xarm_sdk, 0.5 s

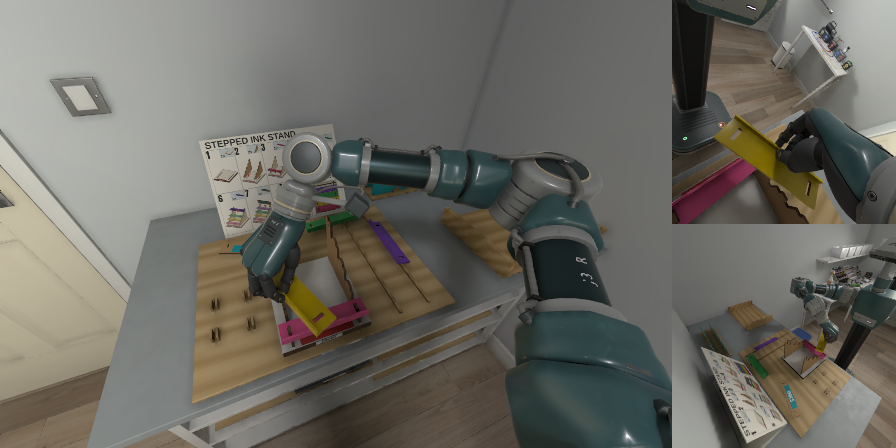R 411 -42 194, 1 0 -100, -51 86 -1, 0, tips 14 42 124, 22 56 125, 1 53 124, -10 41 58, -20 38 54. Base. Head -21 40. Camera 133 -34 560, 72 -27 -64, -36 -93 0
arm.set_servo_cartesian([411.3, -42.0, 194.4, -179.6, 0.4, -149.6])
arm.set_gripper_position(0)
arm.move_thumb(14.3, 42.1, 123.8)
arm.move_index(21.6, 55.8, 125.5)
arm.move_middle(1.1, 53.4, 124.1)
arm.move_ring(-9.7, 41.0, 57.5)
arm.move_little(-20.3, 38.2, 54.4)
base.move(0.0, 0.0, 0.0)
head.move(-21.0, 39.6)

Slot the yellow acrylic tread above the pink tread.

arm.set_servo_cartesian([402.8, -90.0, 170.0, -180.1, 0.8, -107.2])
arm.move_thumb(20.1, 74.4, 106.2)
arm.move_index(19.8, 38.0, 117.5)
arm.move_middle(5.2, 40.2, 116.1)
arm.move_ring(-9.9, 41.2, 57.0)
arm.move_little(-19.6, 38.7, 54.6)
base.move(-0.1, -0.1, 0.0)
head.move(-20.9, 39.7)
